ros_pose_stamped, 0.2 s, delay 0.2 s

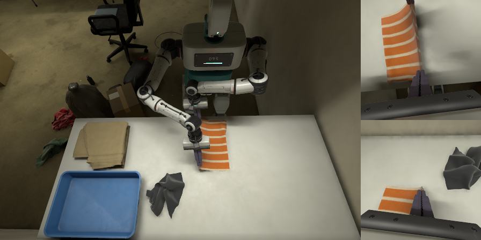R 636 -73 881, 46 14 -88, 0 -99 -15, 2. L 377 -73 882, 20 15 -97, 0 -99 -15, 2. Base. Camera 911 -115 1869, -48 -6 -88, -3 100 -5
right_pose: {position: {x: 0.6358, y: -0.0729, z: 0.8812}, orientation: {x: -0.968, y: 0.019, z: -0.237, w: 0.075}}
right_gripper: {position: 0.0023}
left_pose: {position: {x: 0.3766, y: -0.0730, z: 0.8822}, orientation: {x: -0.992, y: 0.007, z: -0.100, w: 0.076}}
left_gripper: {position: 0.0022}
base: {forward: 0.0000, left: 0.0000, turn_left: 0.000}

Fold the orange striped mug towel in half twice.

right_pose: {position: {x: 0.6357, y: -0.0976, z: 0.8615}, orientation: {x: -0.968, y: 0.021, z: -0.235, w: 0.084}}
right_gripper: {position: 0.0015}
left_pose: {position: {x: 0.3761, y: -0.0981, z: 0.8625}, orientation: {x: -0.992, y: 0.010, z: -0.101, w: 0.081}}
left_gripper: {position: 0.0008}
